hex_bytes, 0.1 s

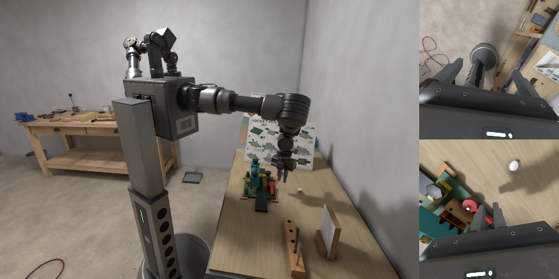R 337 598 898, 0 100 0, 75 0 -66, 18. L -254 202 1450, 0 100 0, 99 0 -11, 110. Base. Camera 691, -2 37 93, 100 5 0

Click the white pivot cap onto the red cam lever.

8C486F8008037FEA618BE800800800800800800000800800800
